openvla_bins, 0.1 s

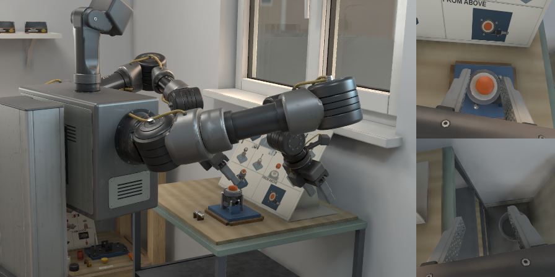R 294 148 1625, 50 71 50, 55 19 -81, 60. L 72 118 1857, 60 71 36, 31 20 -93, 42. Base. Camera 631, 2 -98 -21

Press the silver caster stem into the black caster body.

114 126 139 129 103 122 69 120 120 141 128 126 127 138 128 128 128
